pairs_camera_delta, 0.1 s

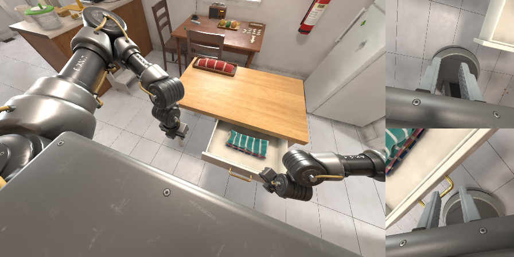R 340 240 607, 11 26 96, 63 73 -28, 30. L -69 38 623, 10 43 90, 93 29 -24, 31. Base. Camera 1521, 0 -54 -84

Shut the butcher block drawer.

R: position x=+1 y=-2 z=+3 rotation rx=-0.3 ry=-0.1 rz=+0.1 | L: position x=+1 y=-2 z=+3 rotation rx=-0.4 ry=+0.0 rz=+0.0 | base forward=+0 left=+0 turn_left=+0.0
